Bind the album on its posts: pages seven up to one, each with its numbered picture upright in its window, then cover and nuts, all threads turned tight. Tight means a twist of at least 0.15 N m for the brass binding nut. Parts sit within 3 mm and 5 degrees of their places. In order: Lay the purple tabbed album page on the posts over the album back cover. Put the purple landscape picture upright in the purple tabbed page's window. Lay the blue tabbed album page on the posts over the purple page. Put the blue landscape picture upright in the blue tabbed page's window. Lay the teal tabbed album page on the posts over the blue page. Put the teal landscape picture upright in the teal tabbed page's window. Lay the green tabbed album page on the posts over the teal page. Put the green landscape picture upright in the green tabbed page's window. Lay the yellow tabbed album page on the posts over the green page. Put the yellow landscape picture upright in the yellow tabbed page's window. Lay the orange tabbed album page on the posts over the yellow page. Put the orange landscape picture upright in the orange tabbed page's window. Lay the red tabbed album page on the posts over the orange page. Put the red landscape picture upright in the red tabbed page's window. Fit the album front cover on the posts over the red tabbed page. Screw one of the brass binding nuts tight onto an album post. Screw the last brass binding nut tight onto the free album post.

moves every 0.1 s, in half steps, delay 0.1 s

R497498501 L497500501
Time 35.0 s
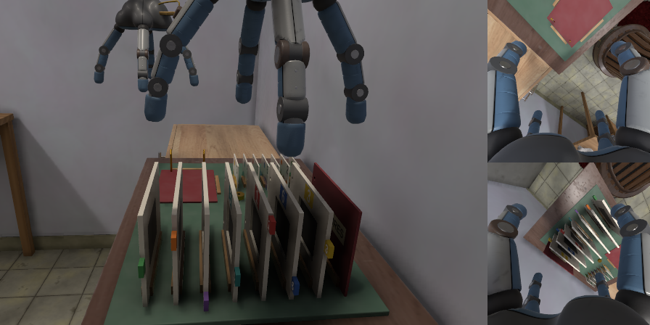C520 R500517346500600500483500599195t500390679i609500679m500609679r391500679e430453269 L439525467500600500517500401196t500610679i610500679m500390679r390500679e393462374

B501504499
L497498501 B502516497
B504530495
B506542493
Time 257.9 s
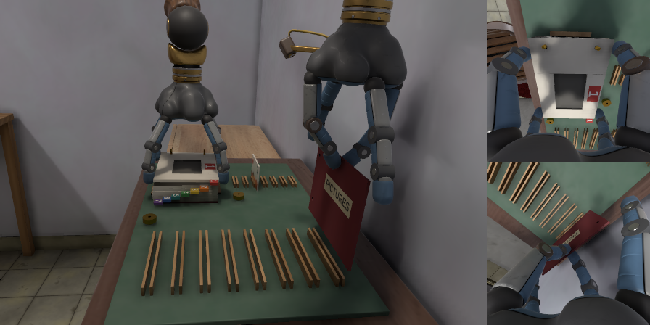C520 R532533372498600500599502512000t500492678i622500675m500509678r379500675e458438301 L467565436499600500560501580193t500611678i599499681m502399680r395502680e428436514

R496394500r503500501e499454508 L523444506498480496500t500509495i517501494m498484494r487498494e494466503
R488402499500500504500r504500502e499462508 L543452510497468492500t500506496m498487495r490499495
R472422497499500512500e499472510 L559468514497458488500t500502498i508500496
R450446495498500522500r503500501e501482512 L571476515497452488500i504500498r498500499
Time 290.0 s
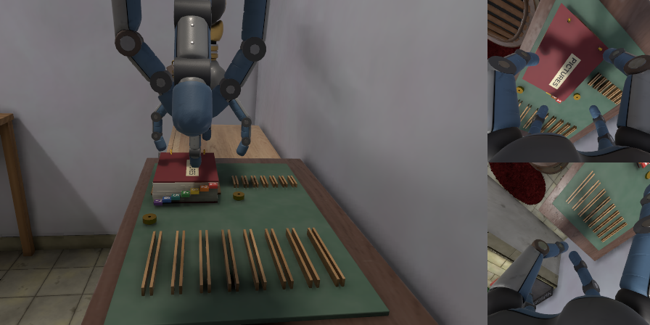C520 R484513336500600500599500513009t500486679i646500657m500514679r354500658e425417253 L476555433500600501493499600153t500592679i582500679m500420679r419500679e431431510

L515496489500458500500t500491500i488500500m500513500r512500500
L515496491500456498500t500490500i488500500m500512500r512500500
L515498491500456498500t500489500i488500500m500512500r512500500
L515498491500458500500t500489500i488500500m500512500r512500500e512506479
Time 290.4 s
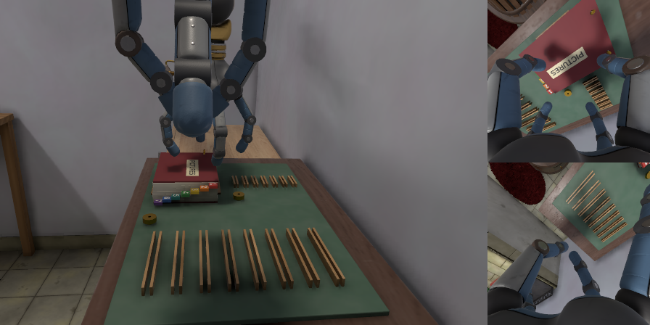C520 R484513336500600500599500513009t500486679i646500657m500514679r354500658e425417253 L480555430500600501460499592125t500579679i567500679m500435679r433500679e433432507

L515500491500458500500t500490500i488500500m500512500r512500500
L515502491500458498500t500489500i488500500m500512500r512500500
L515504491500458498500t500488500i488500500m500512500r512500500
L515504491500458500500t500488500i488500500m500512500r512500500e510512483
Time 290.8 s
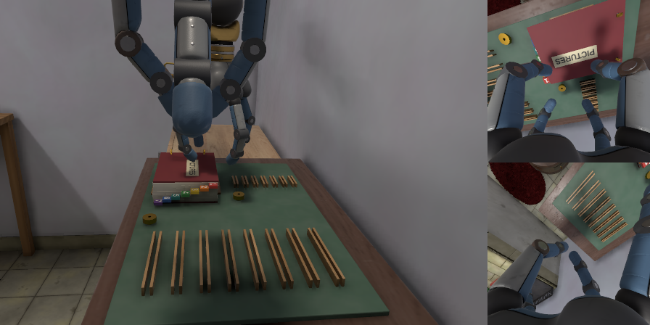C520 R484514336500600500599500513009t500486679i646500657m500514679r354500658e425417253 L484555428500600501433499574097t500565679i553500679m500449679r448500679e435433503

L515504491498458500500t500488500i488500500m500512500r512500500e510508481
L515504491498458498500t500488500i488500500m500512500r512500500
L515504491500458498500t500488500i488500500m500512500r512500500
L513504491500458500500t500488500i489500500m500505500r507500500
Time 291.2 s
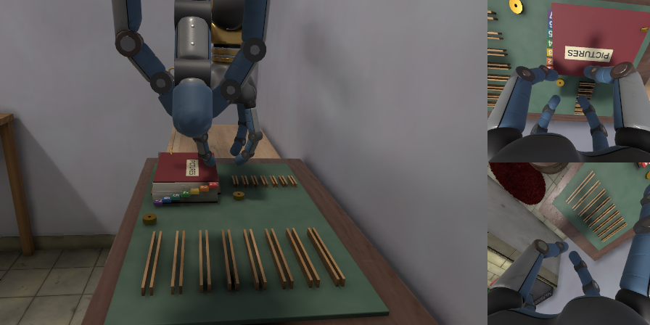C520 R484513336500600500599500513009t500486679i646500657m500514679r354500658e425417253 L488557426500600501412499548067t500549679i538500679m500463679r462500679e436434500

L515504491500458500500t500487500i494500500m500505500r506500500e510508479
L515504493500458498500t500487500i496500500r504500500
L515504491500458498500t500498499i495500499m500505499r505500499
L513504491498458500500t500493496i486500494m500515494r515500494
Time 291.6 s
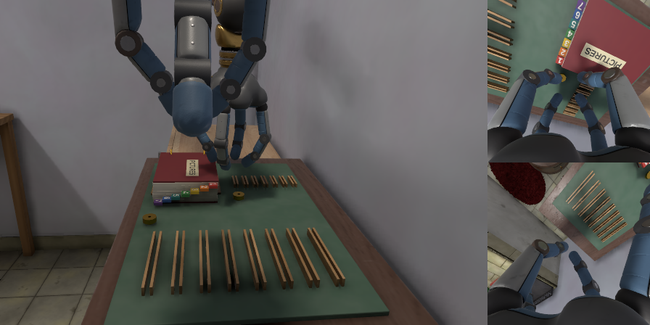C520 R484514336500600500599500513009t500486679i646500657m500514679r354500658e425417253 L492558424499600501401499517048t500535679i531500679m500468679r468500679e438435496

L515502493498460500500t500498500i499500500m500501500r501500500e508510483
L511504495500466498500t500491498i492500496m500508496r509500496
L509502495500474498500t500486495i485500492m500515492r516500492
L504500498500484500500t500500501i506500502m500494502r494500502
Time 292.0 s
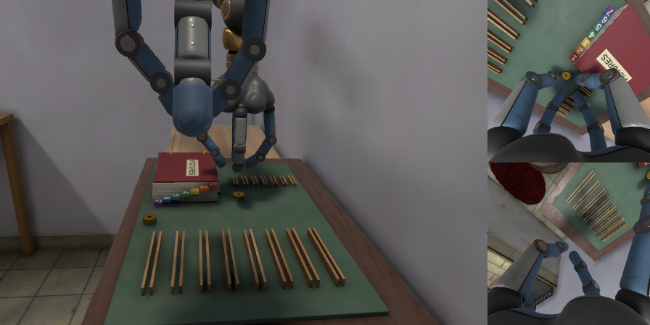C520 R484514336500600500599500513009t500486679i646500657m500514679r354500658e425417253 L495559422500600500400500490027t500526676i519500674m500480674r480500674e439436494

hold
hold
hold
hold
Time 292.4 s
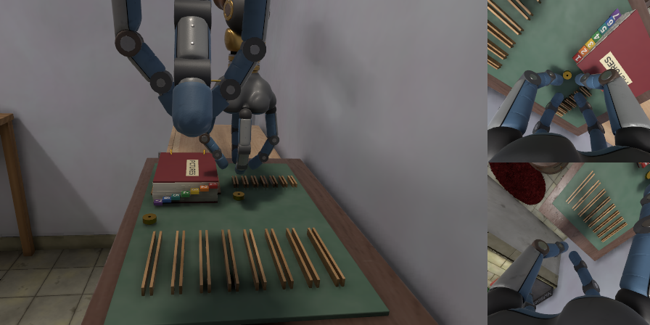C520 R484513336500600500599500513009t500486679i646500657m500514679r354500658e425417253 L495559422499600500401499488043t500531678i530500678m500469678r469500679e440436493

L498510500
L500524500
L502540500
L504548500e505536486
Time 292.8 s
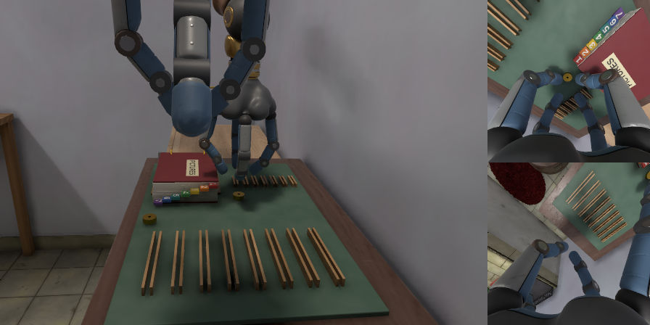C520 R483513336500600500599500513009t500486679i646500657m500514679r354500658e425417253 L496564422499600500401499488043t500531679i531500679m500469678r469500679e440440492

L498552500e508536483
L498546502500500498500
L496536502t500501501
L494530503t500506503
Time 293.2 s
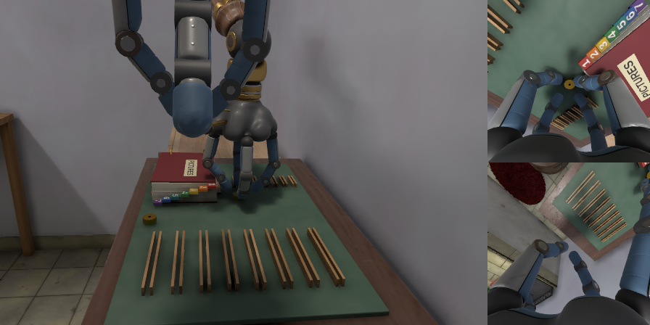C520 R484513336500600500599500513009t500486679i646500657m500514679r354500658e425417253 L497573422499600500401499488037t500525676i531500679m500469678r469500679e441446490

L490526503t500509504
Lt500511505
Lt500513505
Lt500514505
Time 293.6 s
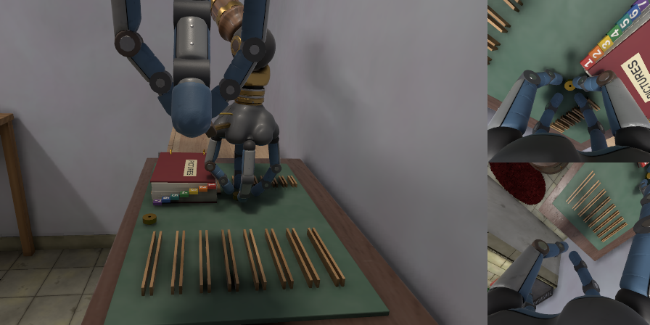C520 R484514336500600500599500513009t500486679i646500657m500514679r354500658e425417253 L497574422496600499401496488036t500524676i531500679m500469678r469500679e441448490

L488520503t500515506
Lt500516506
L488518503t500517506
L488512503501496488500t500517505
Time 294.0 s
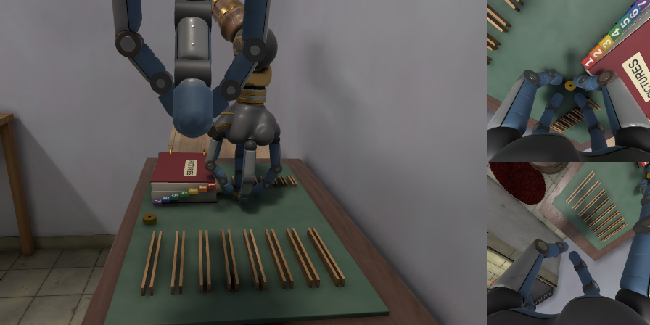C520 R484514336500600500599500513009t500486679i646500657m500514679r354500658e425417253 L498574422496600499401496487039t500527678i531500679m500469678r469500679e441448490

L488506503501492486500t500517505
L490498501503484486500t500517505
L490490499503474488500e503478494
L488490497503462490500t500514504e503480490
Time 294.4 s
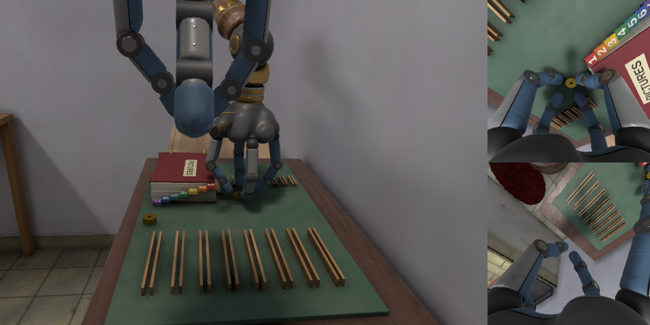C520 R484514336500600500599500513009t500486679i646500657m500514679r354500658e425416253 L498572423501600500403501475046t500534680i531500679m500469678r469500679e441445490

L486492497503452492500t500511503e503488490
L488496497500448496500t500508502e503494490
L490498497500448498500t500506501
L494498499500454498500t500504501
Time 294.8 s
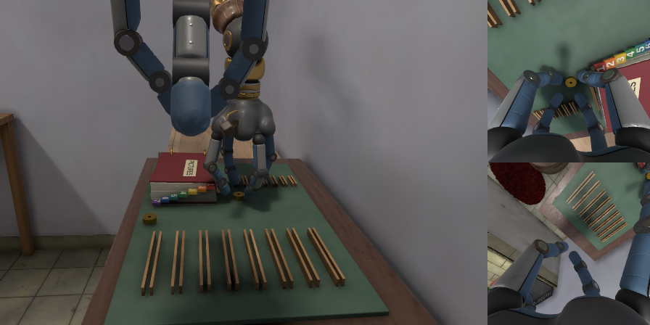C520 R483513336500600500599500513009t500486679i646500657m500514679r354500658e425416253 L497571422502600502419503442053t500541682i531500679m500469678r469500679e442442489

L496496502500462498500t500497499
L498496502500478498500t500492498
Lt500491497
Lt500493498
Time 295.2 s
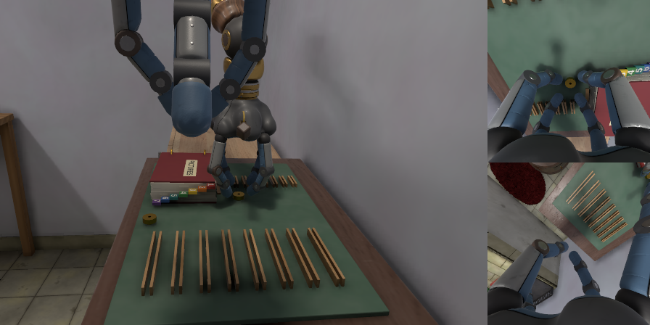C520 R483513336500600500599500513009t500486679i646500657m500514679r354500658e425417253 L497571422502600503431504428047t500535680i531500679m500469678r469500679e442442489

hold
hold
L500506502498498502500
L504514502496498504500
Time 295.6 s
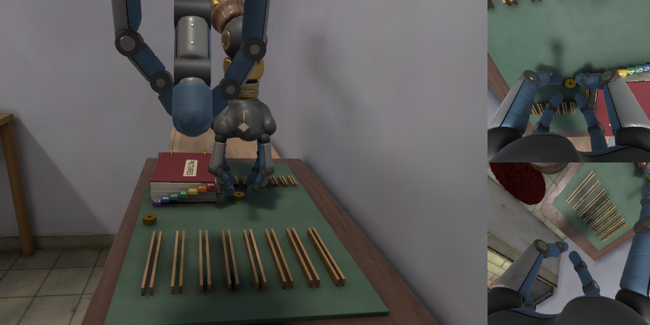C520 R483513336500600500599500513009t500486679i646500657m500514679r354500658e425417253 L497571422502600502431503428044t500532679i531500679m500469678r469500679e442443489

L502522502496500504500e503526492
L500524504
L500514502
L498504502
